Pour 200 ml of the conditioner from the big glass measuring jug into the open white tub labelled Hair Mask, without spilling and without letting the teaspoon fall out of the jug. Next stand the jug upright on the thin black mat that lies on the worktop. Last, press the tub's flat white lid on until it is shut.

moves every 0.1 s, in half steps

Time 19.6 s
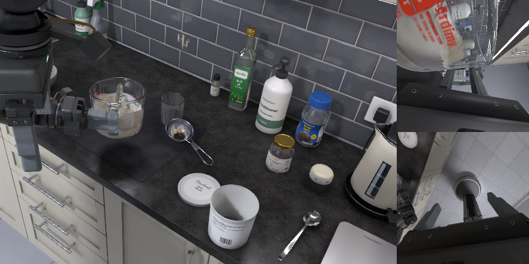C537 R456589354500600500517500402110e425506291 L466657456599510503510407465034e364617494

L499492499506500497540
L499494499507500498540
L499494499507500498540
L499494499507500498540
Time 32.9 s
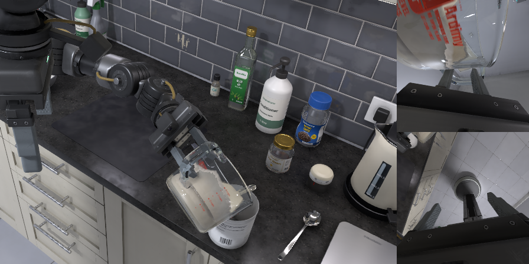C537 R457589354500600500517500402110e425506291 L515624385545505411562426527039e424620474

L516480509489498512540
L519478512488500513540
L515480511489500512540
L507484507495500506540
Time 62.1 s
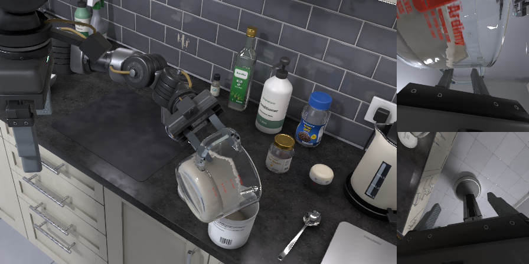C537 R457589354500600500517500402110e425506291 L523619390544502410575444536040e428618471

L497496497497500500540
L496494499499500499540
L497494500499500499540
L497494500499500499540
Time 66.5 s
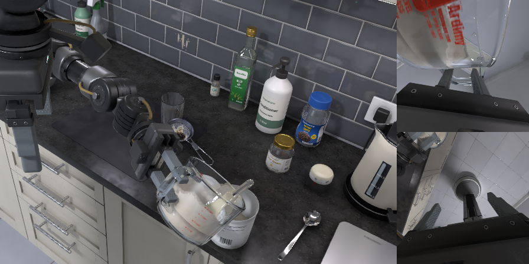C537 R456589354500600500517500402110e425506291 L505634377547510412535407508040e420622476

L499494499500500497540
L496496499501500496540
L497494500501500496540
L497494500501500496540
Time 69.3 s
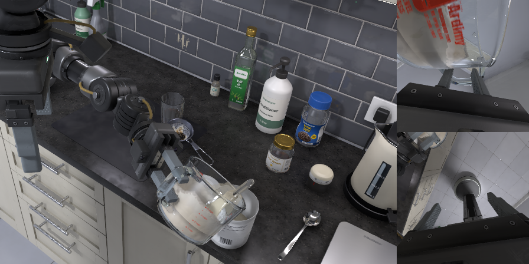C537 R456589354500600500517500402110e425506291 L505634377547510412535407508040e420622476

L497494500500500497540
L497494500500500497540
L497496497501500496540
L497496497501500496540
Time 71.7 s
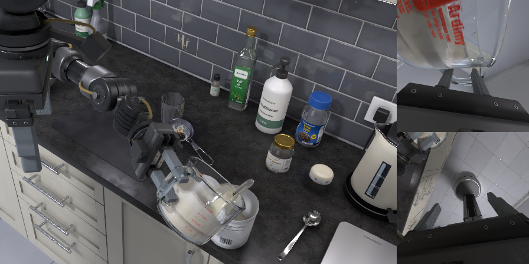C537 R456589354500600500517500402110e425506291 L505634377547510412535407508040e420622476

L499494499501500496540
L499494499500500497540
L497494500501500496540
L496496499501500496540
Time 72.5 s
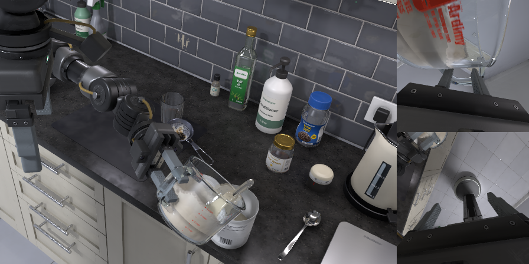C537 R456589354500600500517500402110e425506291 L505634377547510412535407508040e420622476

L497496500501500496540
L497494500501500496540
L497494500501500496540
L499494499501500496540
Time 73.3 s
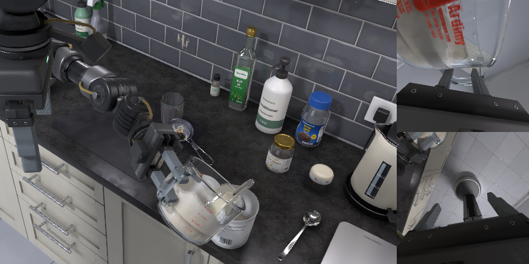C537 R456589354500600500517500402110e425506291 L505634377547510412535407508040e420622476

L497494500501500496540
L496494499500500497540
L499496499500500497540
L499496499501500496540
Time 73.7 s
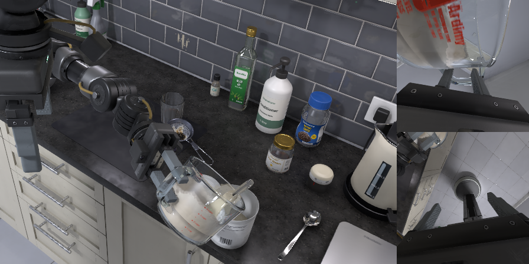C537 R456589354500600500517500402110e425506291 L505634377547510412535407508040e420622476

L499494499501500496540
L499494499501500496540
L497494500500500497540
L497494500500500497540
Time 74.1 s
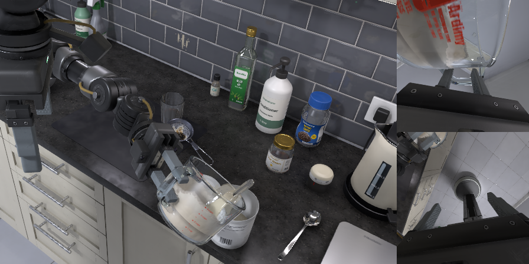C537 R456589354500600500517500402110e425506291 L505634377547510412535407508040e420622476

L497494500501500496540
L499494499501500496540
L499496499501500496540
L499496499500500497540
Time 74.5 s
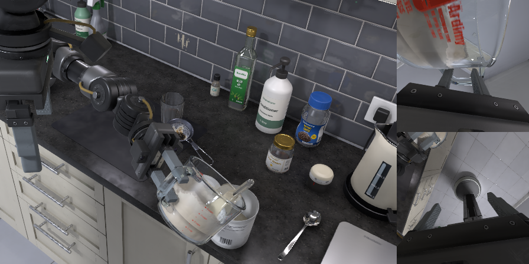C537 R456589354500600500517500402110e425506291 L505634377547510412535407508040e420622476

L497496500500500497540
L496494499500500494540
L496494499501500496540
L499494499501500496540
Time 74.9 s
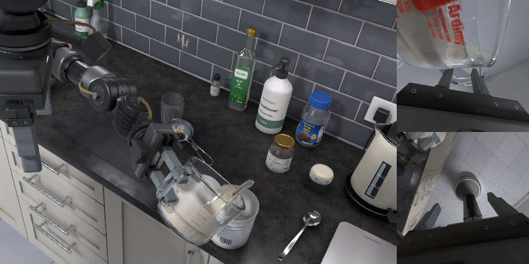C537 R456589354500600500517500402110e425506291 L505634377547510412535407508040e420622476

L499494499501500496540
L499494499500500497540
L499494499500500497540
L497494500501500496540
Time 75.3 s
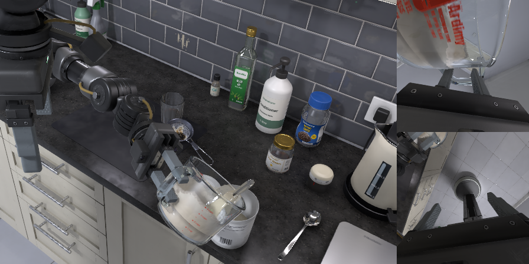C537 R457589354500600500517500402110e425506291 L505634377547510412535407508040e420622476

L497496500501500496540
L497496500501500496540
L499496499500500497540
L499494499500500497540
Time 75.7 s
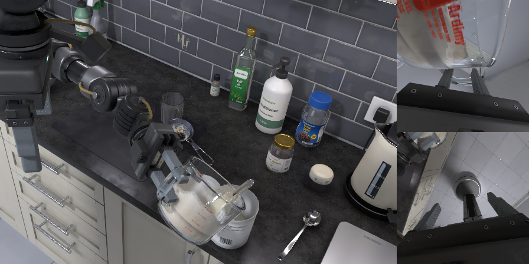C537 R456589354500600500517500402110e425506291 L505634377547510412535407508040e420622476

L499494499501500496540
L497494500501500496540
L497494500501500496540
L496494499500500497540
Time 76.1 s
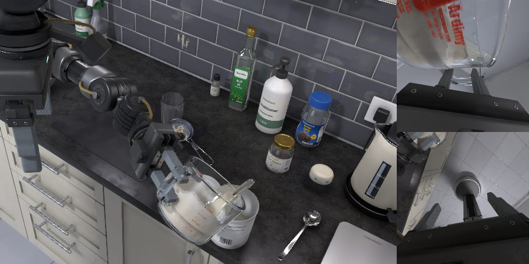C537 R456589354500600500517500402110e425506291 L505634377547510412535407508040e420622476

L499494499500500497540
L499496499501500496540
L499496499501500496540
L497494497501500496540
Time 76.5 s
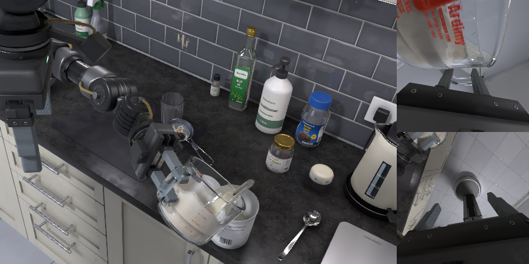C537 R457589354500600500517500402110e425506291 L505634377547510412535407508040e420622476

L497494500500500497540
L497494500500500497540
L497496500501500496540
L499494499501500496540
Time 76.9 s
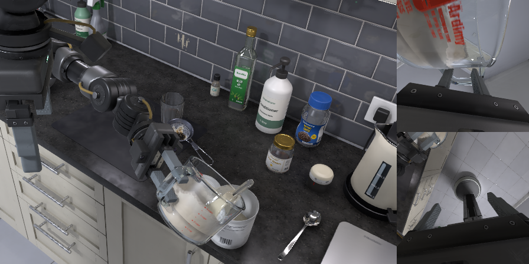C537 R456589354500600500517500402110e425506291 L505634377547510412535407508040e420622476

L499494499501500496540
L499494499500500497540
L499494499500500497540
L497494500501500496540
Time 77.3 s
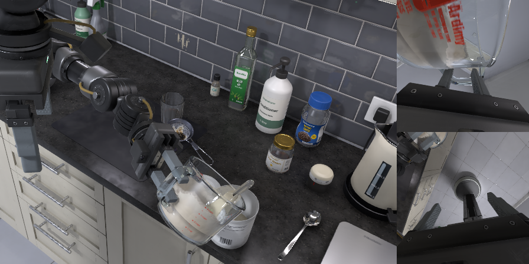C537 R456589354500600500517500402110e425506291 L505634377547510412535407508040e420622476

L497494500501500496540
L497496500501500496540
L499496499500500497540
L499496499500500497540
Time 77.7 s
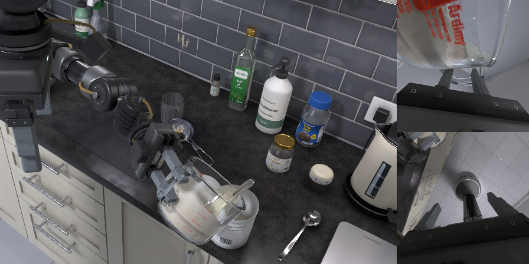C537 R456589354500600500517500402110e425506291 L505634377547510412535407508040e420622476

L497494497501500496540
L496494499501500496540
L497494500501500496540
L497494500500500497540
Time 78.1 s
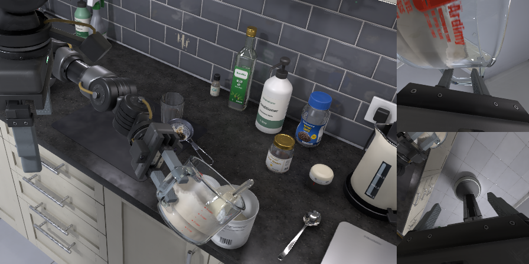C537 R456589354500600500517500402110e425506291 L505634377547510412535407508040e420622476

L499494499501500496540
L499496499501500496540
L499496499501500496540
L499494499500500497540
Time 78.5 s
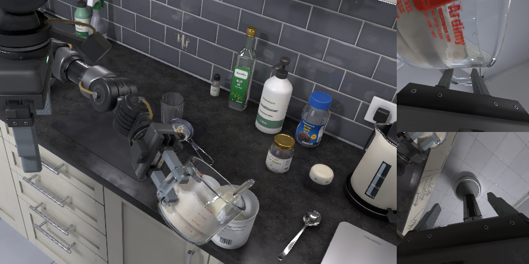C537 R457589354500600500517500402110e425506291 L505634377547510412535407508040e420622476

L497494500498500496540
L497494500500500494540
L497496500501500496540
L499494499501500496540
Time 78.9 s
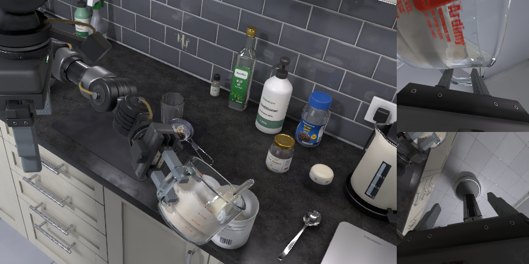C537 R456589354500600500517500402110e425506291 L505634377547510412534406508040e420623476

L499494499500500497540
L497494497500500497540
L496494499501500496540
L497496500501500496540
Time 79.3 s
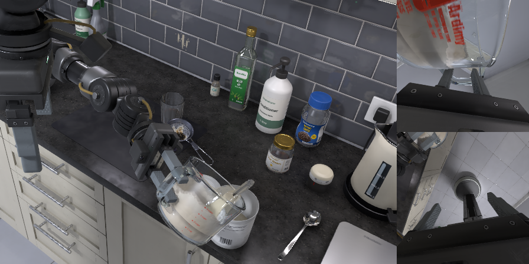C537 R457589354500600500517500402110e425506291 L505634377547510412534406508040e420623476

L499496501501500496540
L499494499500500497540
L497494497500500497540
L497494497501500496540
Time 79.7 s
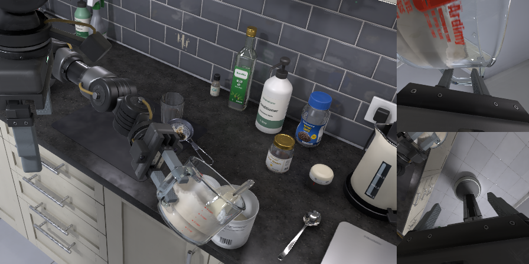C537 R457589354500600500517500402110e425506291 L505634377547510412535407508040e420623476

L499494499501500496540
L497494500501500496540e500492503
L497494500500500497540
L497496500500500497540
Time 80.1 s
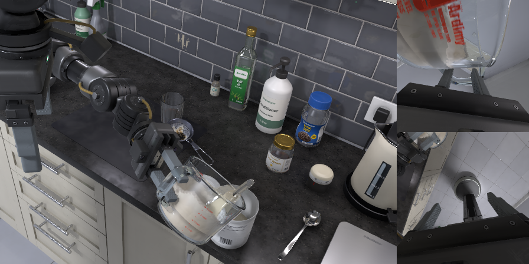C537 R456589354500600500517500402110e425506291 L505634377547510412535407508040e420622476

L499496499501500496540
L499496499501500496540
L499494499501500496540
L497494500500500497540
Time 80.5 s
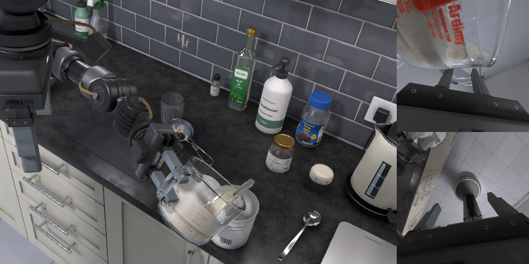C537 R456589354500600500517500402110e425506291 L505634377547510412535406508040e420622476

L497494500500500497540
L497496500501500496540
L499496499501500496540
L499494499501500496540
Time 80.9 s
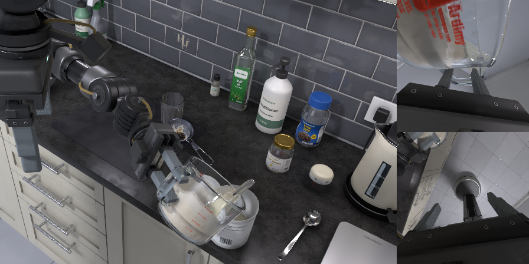C537 R456589354500600500517500402110e425506291 L505634377547510412535407508040e420622476

L497494497500500497540
L486494512503496494540
L469496540509486490540
L453496563513476485540
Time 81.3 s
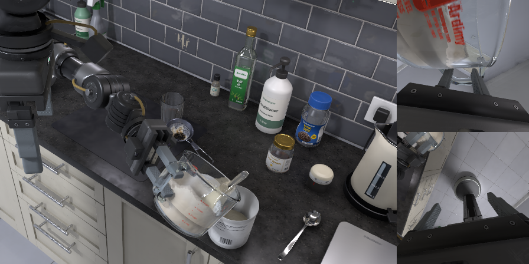C537 R457590354500600500517500402110e425506291 L502634382553512416531405506040e416621479

L443496575516470482540
L437494578515470481540
L440494578515470481540
L441496576516470482540
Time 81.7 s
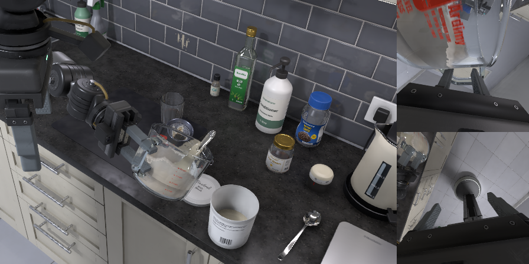C537 R456589354500600500517500402110e425506291 L490634399572514432520402502040e397619489

L443496575516470482540
L443500578516472482540e411472527
L446506580518472484540
L453518587518470486540
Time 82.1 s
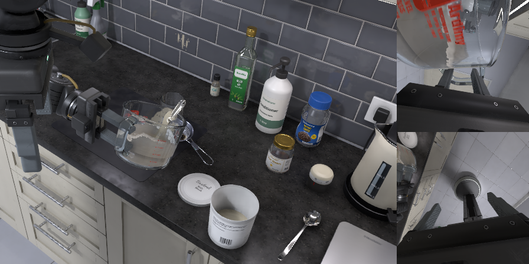C537 R456589354500600500517500402110e425506291 L478636415586513451511401493040e379613495

L463534588518470489540
L470548592521470492540
L476554595522470493540
L478558596522468493540
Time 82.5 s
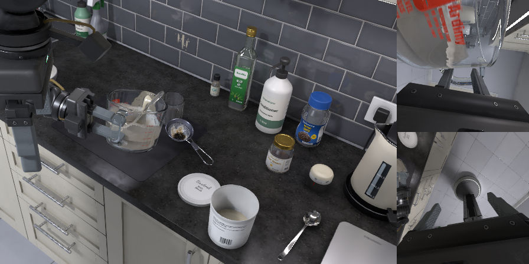C537 R456589354500600500517500402110e425506291 L472646435595514474510402483040e367611496

L475558596522468493540
L475558593521470495540
L477556587521472495540
L482554567521476495540
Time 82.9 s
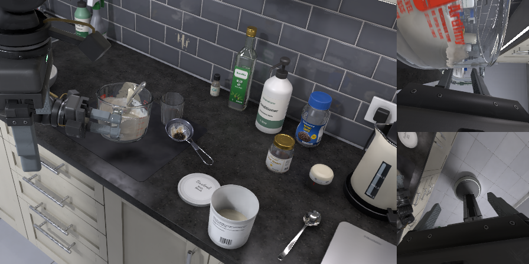C537 R456589354500600500517500402110e425506291 L467658454599513497512405473040e364615495

L486554542520484496540
L492550517518492498540e512538490
L496548502518498498540
L500542494517500499540
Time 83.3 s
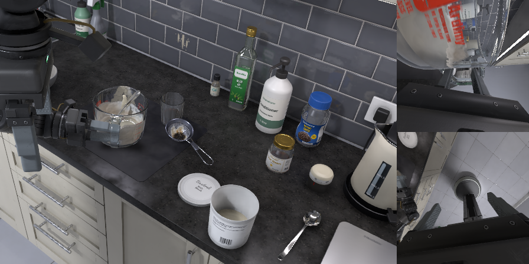C537 R456589354500600500517500402110e425506291 L466669457599512503513407464040e365623493

L500536492514500499540
L498526493511500499540
L498520496510500498540
L499512499508500500540
